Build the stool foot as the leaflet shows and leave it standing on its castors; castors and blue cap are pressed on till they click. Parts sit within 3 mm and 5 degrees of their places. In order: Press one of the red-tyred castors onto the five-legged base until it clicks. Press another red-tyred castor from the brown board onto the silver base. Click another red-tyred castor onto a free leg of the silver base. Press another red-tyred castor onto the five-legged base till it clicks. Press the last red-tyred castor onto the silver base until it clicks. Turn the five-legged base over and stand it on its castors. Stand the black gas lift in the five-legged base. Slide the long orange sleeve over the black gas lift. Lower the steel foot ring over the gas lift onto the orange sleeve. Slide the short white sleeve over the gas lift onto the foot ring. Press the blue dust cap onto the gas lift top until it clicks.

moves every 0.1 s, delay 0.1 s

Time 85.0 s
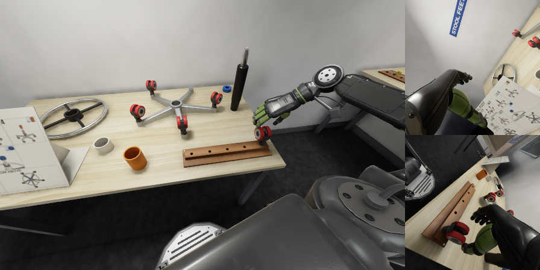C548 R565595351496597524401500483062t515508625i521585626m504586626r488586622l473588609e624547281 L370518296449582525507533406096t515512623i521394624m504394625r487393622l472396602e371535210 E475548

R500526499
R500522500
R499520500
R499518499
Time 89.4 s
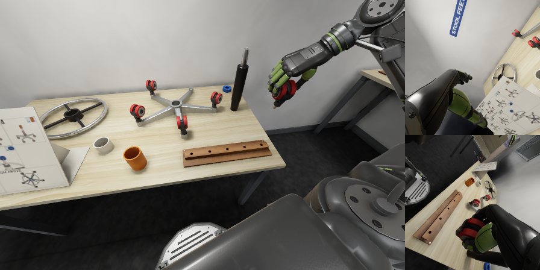C548 R565557350496597524401500484040t516516625i520572625m504571626r488570622l473566609e620548291 L370518296449582525507533406096t515512623i521394624m504394625r487393622l472396602e370535210 E475548

B519492516
B533487527
B544483536
B552480542
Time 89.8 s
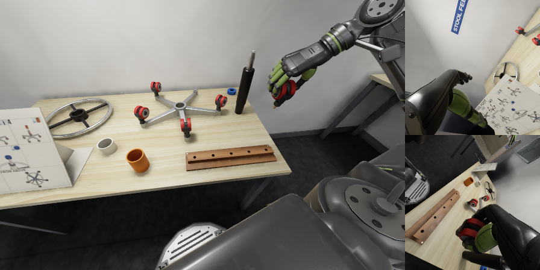C547 R565557351496597525401500484040t516516625i520572625m504571626r488570622l473566609e618548298 L370518297449582526507534406096t515512623i521394624m504394625r487393622l472396602e370535213 E475548

B556479546
Rt499537489r500494498 B556480546
B551482543
B543484536
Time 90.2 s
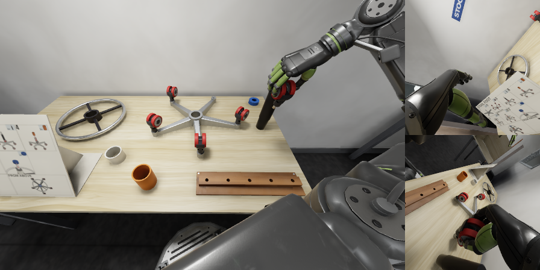C548 R565557350496597524401500484040t516516625i520572625m504571626r488570622l473566609e618548295 L370518296449582525507533406096t515512623i521394624m504394625r487393622l472396602e370535210 E475548

B532487528
B519492517
hold
hold
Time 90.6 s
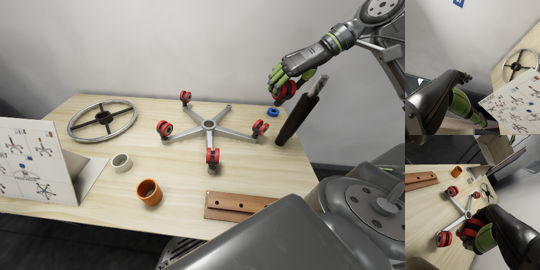C548 R565557349496597524401500484040t515516624i520572625m504571626r488571622l473566609e620548289 L370518295449582525507533406096t515512623i521394624m504394625r487393622l472396602e371535208 E475548

hold
hold
hold
hold
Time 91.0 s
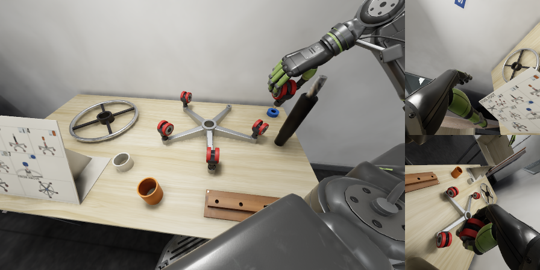C548 R565557350496597524401500484040t515516624i520572625m504571626r488571622l473566609e620548292 L370518296449582525507533406096t515512623i521394624m504394625r487393622l472396602e370535211 E475548

hold
hold
R495497507501504500500
R490497518501508500500
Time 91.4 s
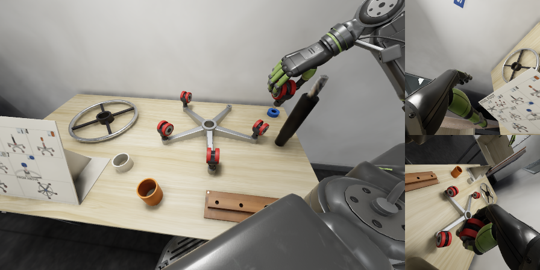C548 R565557351496597524401500484040t515516624i520571625m504571626r488571622l473566609e619548292 L370518296449582525507533406096t515512623i521394624m504394625r487393622l472396602e370535210 E475548

R486499529501513499500
R483500537502517499500
R482500540503518499500
R482500540503518499500
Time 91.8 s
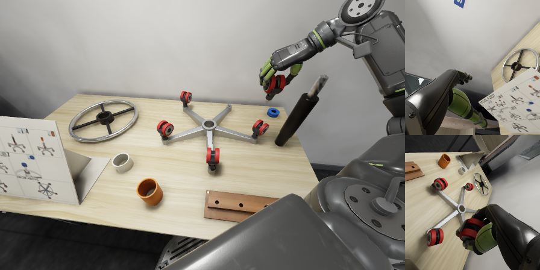C548 R559557364502596526400501505040t515516624i520571625m504571626r488571622l473566609e613550302 L370518296449582525507533406096t515512623i521394624m504394625r487393622l472396602e371535210 E475548

R482500541502518499500
R482500541502519499500
R482500541503519499500
R483499540503518499500e475498523
